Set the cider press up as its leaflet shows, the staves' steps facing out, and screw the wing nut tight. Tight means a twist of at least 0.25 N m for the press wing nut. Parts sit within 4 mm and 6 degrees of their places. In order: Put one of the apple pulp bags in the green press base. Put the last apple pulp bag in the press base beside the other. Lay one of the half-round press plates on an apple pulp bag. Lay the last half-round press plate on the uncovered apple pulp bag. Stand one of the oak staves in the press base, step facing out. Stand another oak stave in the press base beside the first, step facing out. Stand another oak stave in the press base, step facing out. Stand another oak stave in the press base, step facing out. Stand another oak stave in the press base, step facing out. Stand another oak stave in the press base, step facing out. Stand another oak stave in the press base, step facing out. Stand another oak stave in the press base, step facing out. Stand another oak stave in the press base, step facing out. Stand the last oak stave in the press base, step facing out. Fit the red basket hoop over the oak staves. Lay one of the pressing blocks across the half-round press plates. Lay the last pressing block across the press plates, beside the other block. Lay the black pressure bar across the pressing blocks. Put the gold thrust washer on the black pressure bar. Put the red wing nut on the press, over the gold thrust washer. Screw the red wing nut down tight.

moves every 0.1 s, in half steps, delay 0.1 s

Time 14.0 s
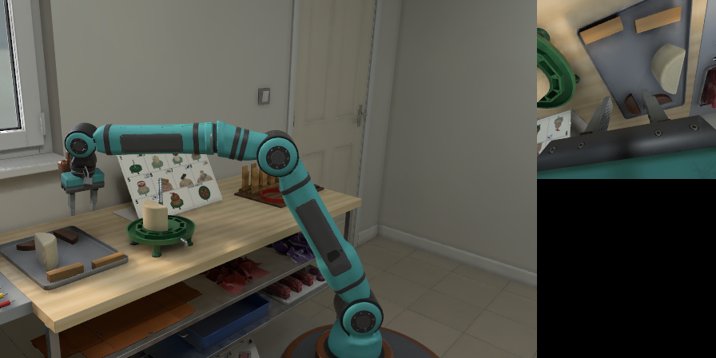C516 R362631587486598516426500433052

B506517500
R504496501
hold
hold
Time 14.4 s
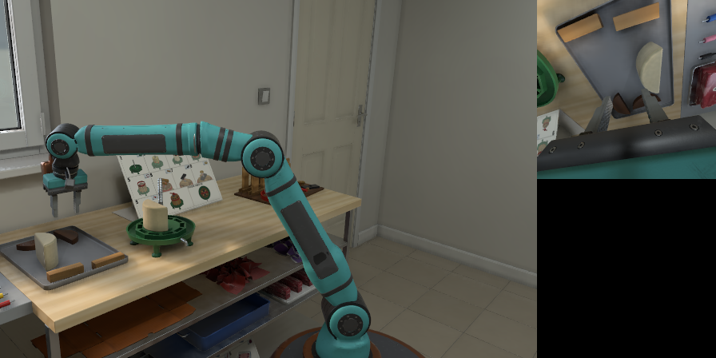C516 R354630584486598516426500433052

hold
hold
hold
hold
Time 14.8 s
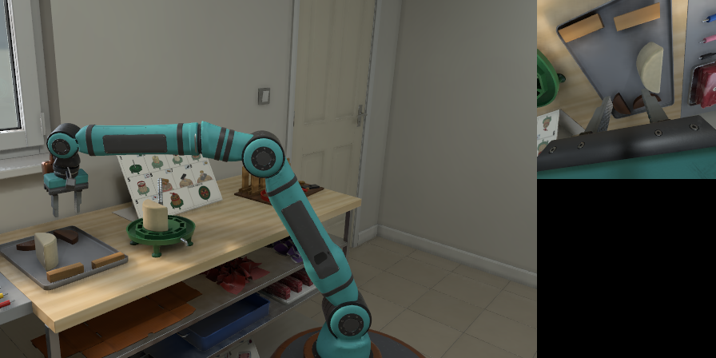C516 R354630584486598516426500433052

R496490499496500496500
R486488495490502491517
R464498489478504480500
R448516483466506472500
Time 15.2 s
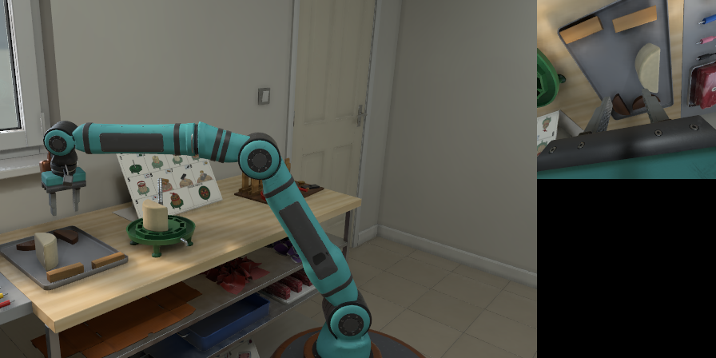C516 R352629583490599512425500433064

R436534481460506467500
R439542482461504466500
R456540487469504474500
R475534490480502483500
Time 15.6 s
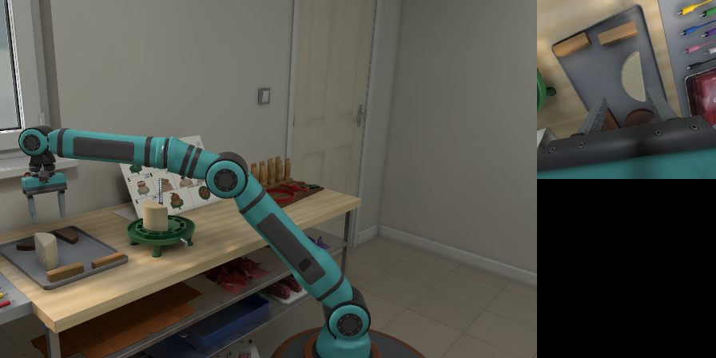C516 R341635580510599489423500436069

R494516495
hold
hold
hold
hold
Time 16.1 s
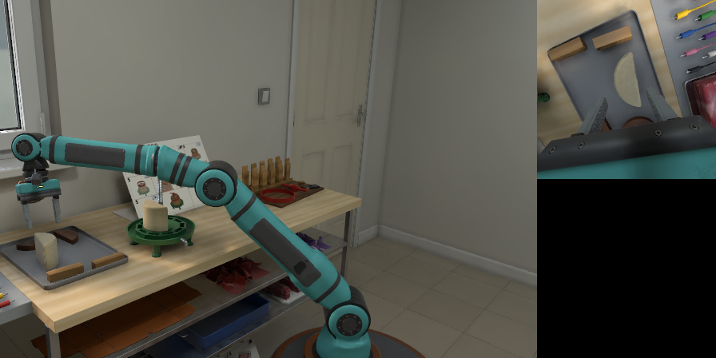C516 R339639579514597483423500437069

R503498500
R503500500
hold
hold
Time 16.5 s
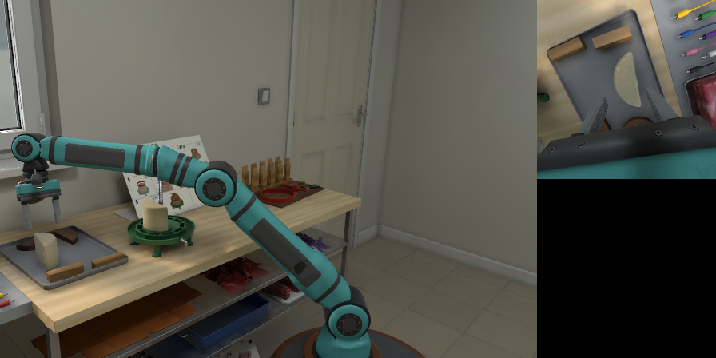C516 R338639579514597483423500437069

R503496500
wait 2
R503506500500502500500
R502516501500504500500
R502526501500504500500
R500530500500504500500
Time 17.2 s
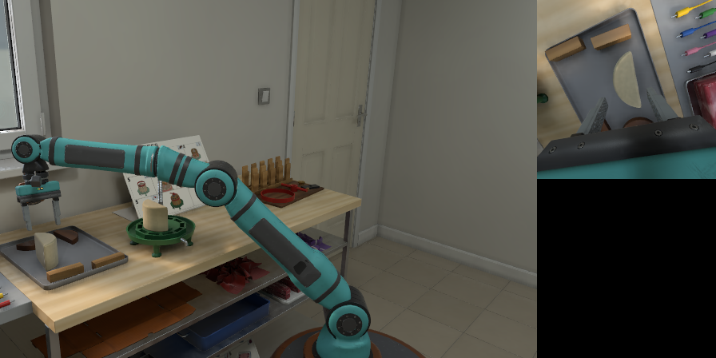C516 R338641579514597483422500437069

R501532498
R503534500
R503530500
R504524501
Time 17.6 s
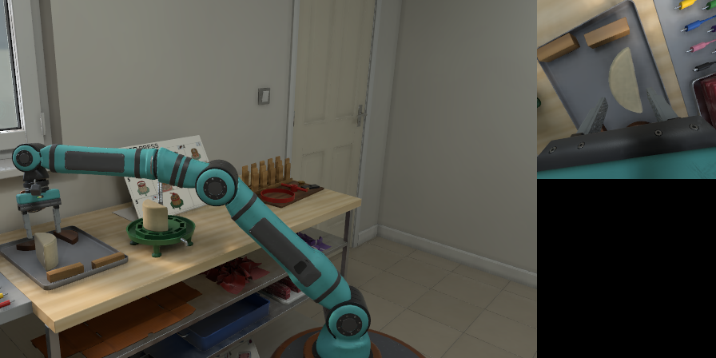C516 R338647579514597482421500439069

R503512500
R503504500499500502460
R503498500499500502460
R503496500500500500460
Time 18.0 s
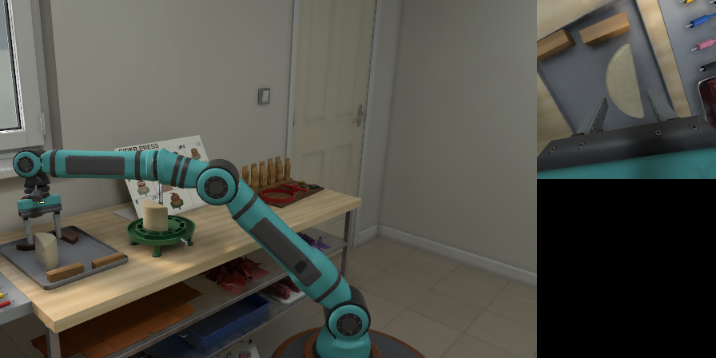C516 R338651579514597482421500439058

R503494500500500500490
R503492500500500500490
R503478500500500500490
R507460501
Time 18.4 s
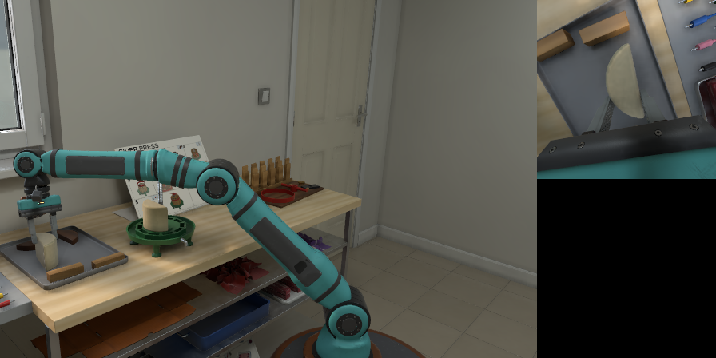C516 R338651579514597482421500439046

R526436505
R550416511500498500500
R582406518
R607410522499496502500
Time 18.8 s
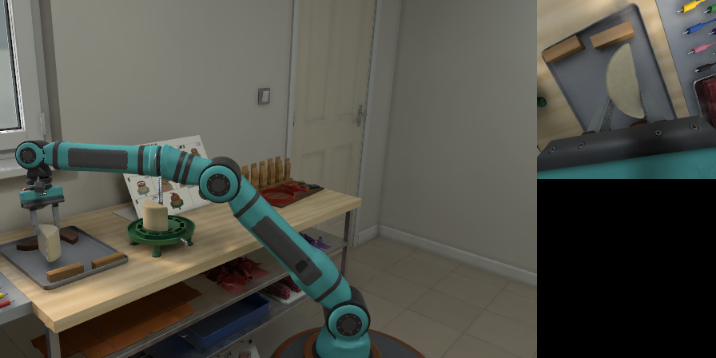C516 R342642580514597482421500439046

R623420528
R630426529
R633432530501498498500
R634436531
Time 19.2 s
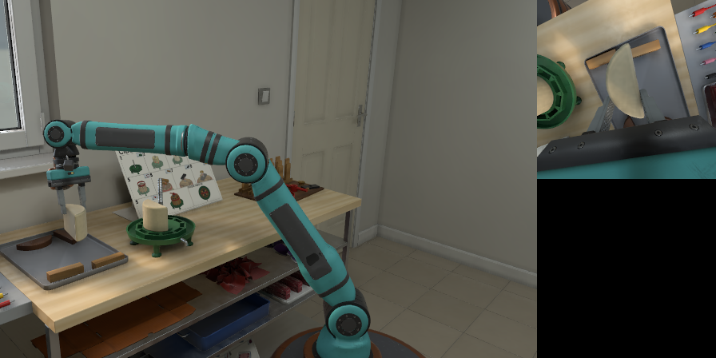C516 R362628585513597482422499437046

R634440534500496500500
R636444536
R636448539498496499500
R636450543500496497500
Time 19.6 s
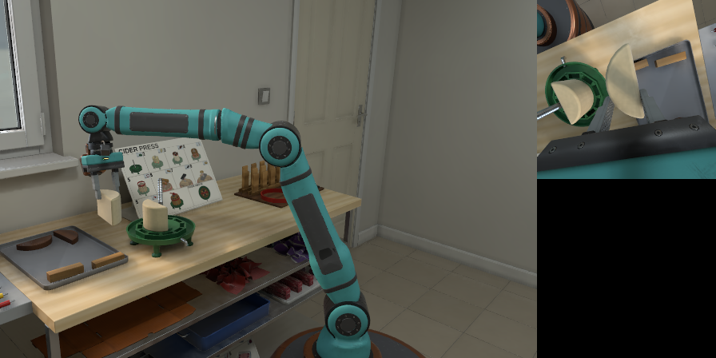C516 R390616592514598483423499436046

R634456545
R633460551500496500500
R633466557500494500500
R630474563500492500500
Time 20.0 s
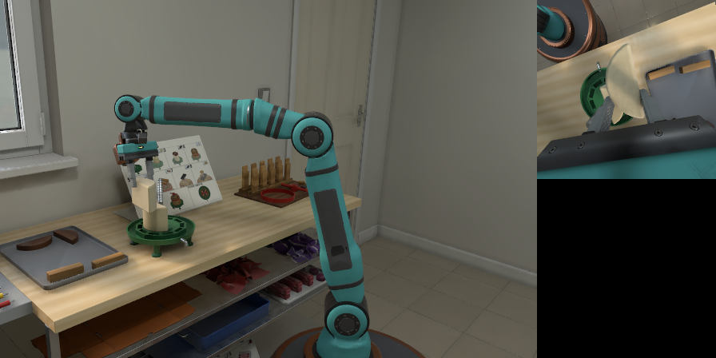C516 R411610599515597483425500434046

R620488572500492500500
R604502579501492499500
R566522584501492499500
R524542582
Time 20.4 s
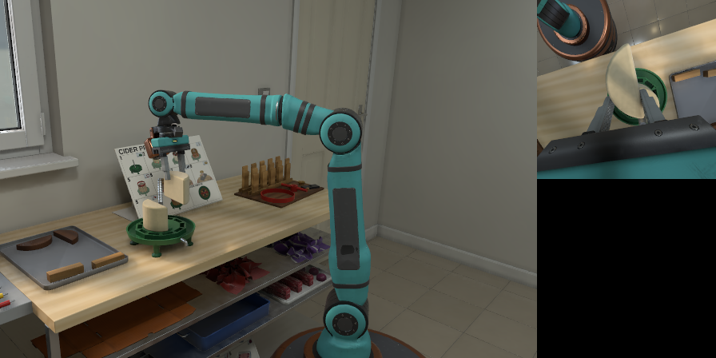C516 R433608612515597483428499431046

R474566578499494499500
R442580569
R426584553500496500500
R430576531
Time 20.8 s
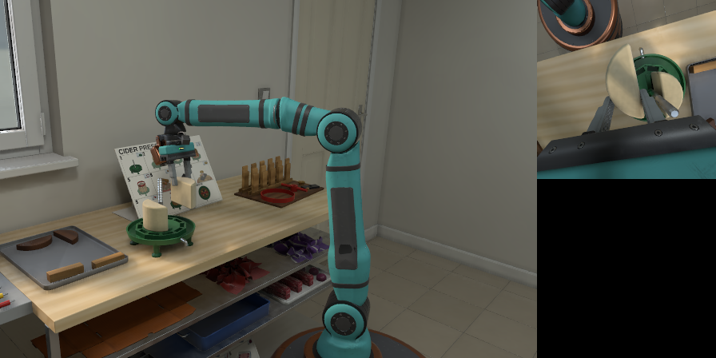C516 R432619626516597484431500428046

R446554510
R463534496
R482514492
R493504496
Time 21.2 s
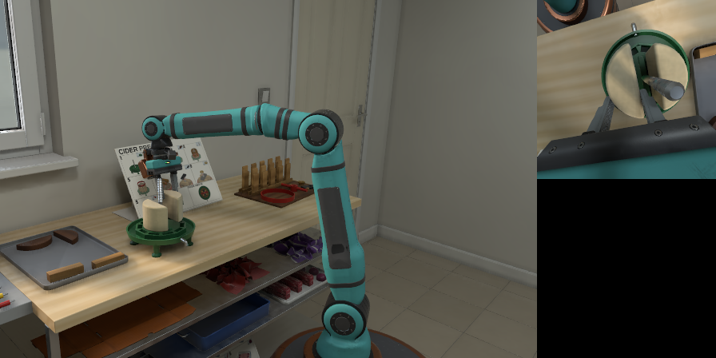C516 R421631630516597484431500427046

hold
hold
hold
R499502496
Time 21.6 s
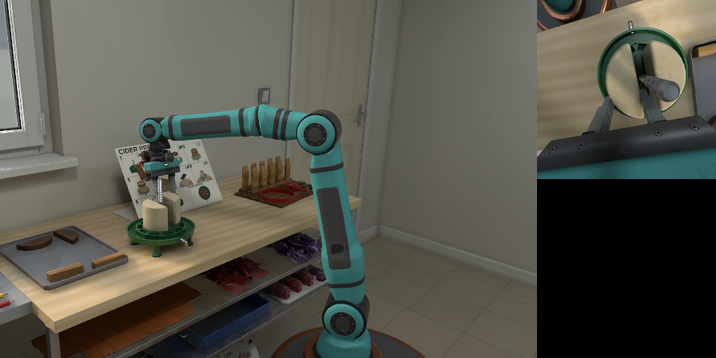C516 R420632629516597484431500428046

R496510493499500499500
R496516493
R500516497
hold
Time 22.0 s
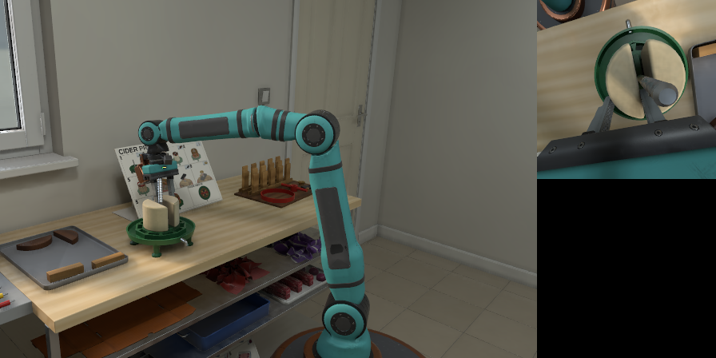C516 R419635628517597484431500428046

R503500500
hold
hold
R503498500499500501510
R503498500499500501507
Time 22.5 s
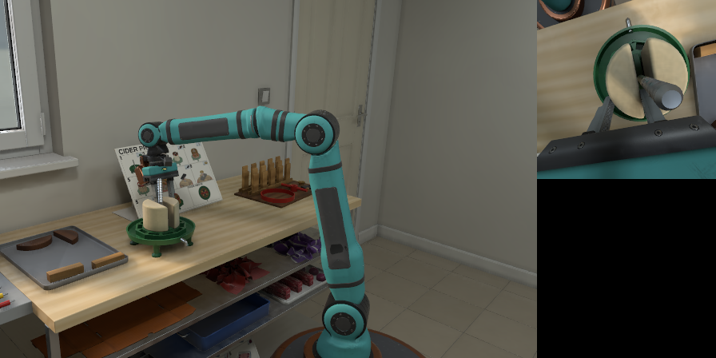C516 R419636628517597484431500428046

hold
hold
R503490500
R503476500
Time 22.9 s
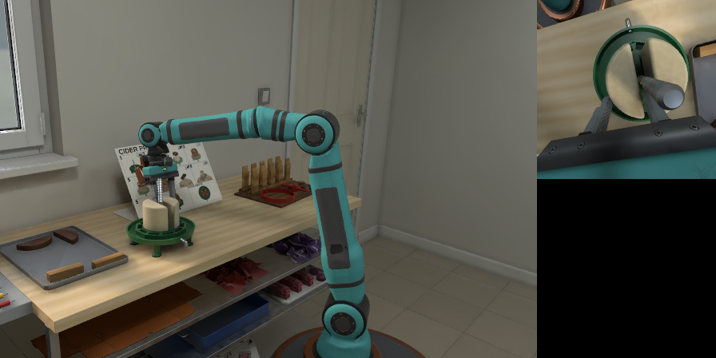C516 R419636628516597483431499428053

R503460500
R503448500
R492448497501494501516
R472456494501484501500
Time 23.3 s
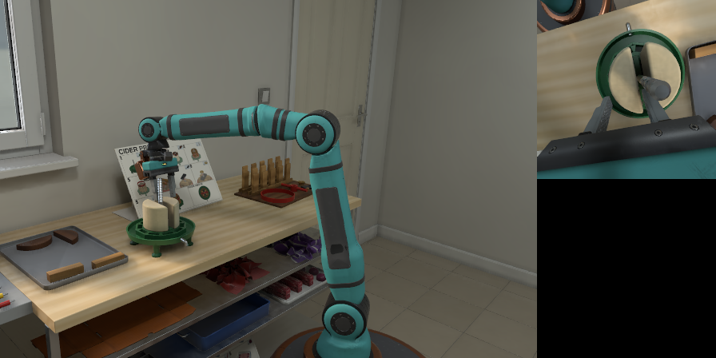C516 R419630628516597484431499428053

R440474488503468503500
R406496481504452505500
R382516476505438506500
R366532471504430509500
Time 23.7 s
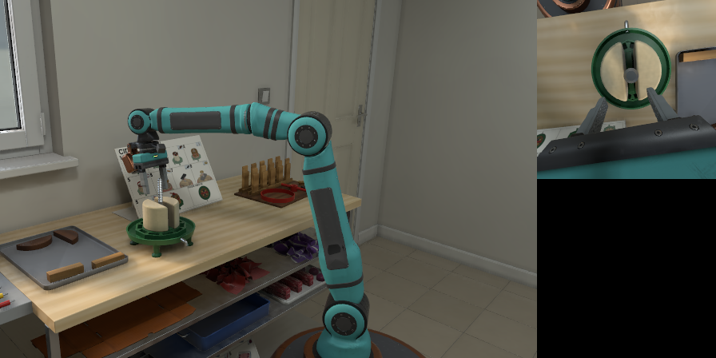C516 R409625626517598488445499417069

R361540471503428510500
R360546470502428512500
R358548470501428512500
R359550470500428512500
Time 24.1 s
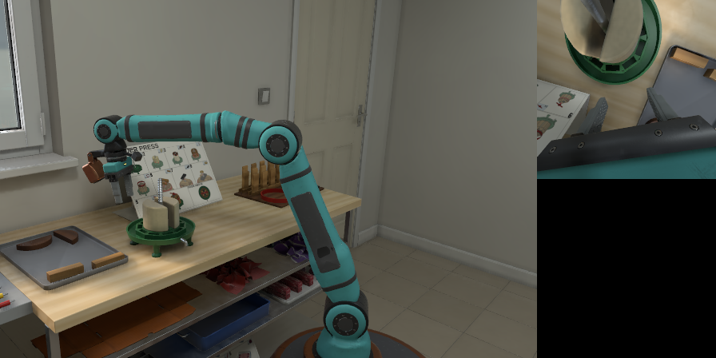C516 R384632621515599498487500401069

R359550470498428512500
R358552470497428512500
R360552467495430511500
R359554469494430511500
